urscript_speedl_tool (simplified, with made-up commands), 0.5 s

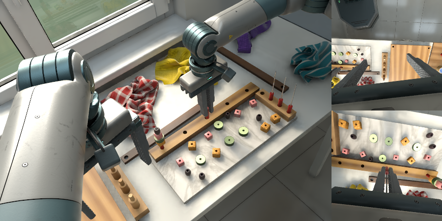R 21 690 575, 1 100 0, -82 1 -57, 11. L -163 479 245, 0 100 0, -70 0 -71, 128. Camera 780, -12 76 64, 99 15 0

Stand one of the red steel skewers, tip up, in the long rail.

right: speedl(in_tool([-0.017, 0.119, 0.010, 0.00, 0.00, 0.00]), a=5)
right: rq_move(255)
left: speedl(in_tool([0.000, 0.000, 0.000, 0.00, 0.00, 0.00]), a=5)
left: rq_move(0)
